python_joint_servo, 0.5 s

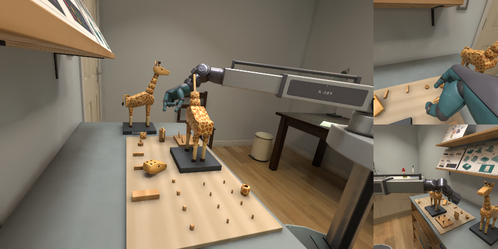R joints 14 92 212 35 -60 3, 842 -64 176, 6 60 -80, 97 -21 -9, 19, tips 15 21 122, 15 74 123, 6 36 87, -9 31 79, -18 32 70. Torso joints 609. Camera 732 745 354, 4 -96 -28, -99 -7 10
arm.servo_j([0.251, 1.611, 0.212, 0.606, -1.050, 0.055])
arm.gripper.move(0.019)
arm.move_thumb(0.015, 0.021, 0.122)
arm.move_index(0.015, 0.074, 0.123)
arm.move_middle(0.006, 0.036, 0.087)
arm.move_ring(-0.009, 0.031, 0.079)
arm.move_little(-0.018, 0.032, 0.070)
torso.move(0.609)

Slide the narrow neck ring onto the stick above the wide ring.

arm.servo_j([0.169, 1.526, 0.252, 0.195, -0.785, 0.468])
arm.move_index(0.015, 0.075, 0.123)
arm.move_middle(0.006, 0.036, 0.086)
arm.move_ring(-0.009, 0.031, 0.078)
